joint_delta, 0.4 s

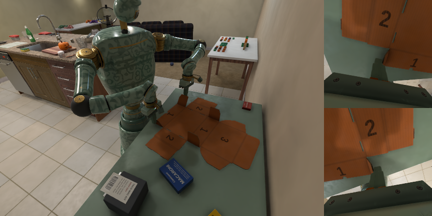R joints 80 33 -84 111 108 -106 -79, 428 -97 66, -1 7 -100, 17 -98 -7, 0. L joints 81 61 -89 131 102 -95 -71, 370 225 64, 1 -8 -100, 17 -98 8, 0. Torso joints 288. Base. Camera 960 -458 638, -62 50 -60, 65 76 -5

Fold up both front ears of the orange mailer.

R425464557480450607438500 L448461531478431650443500 B500500500
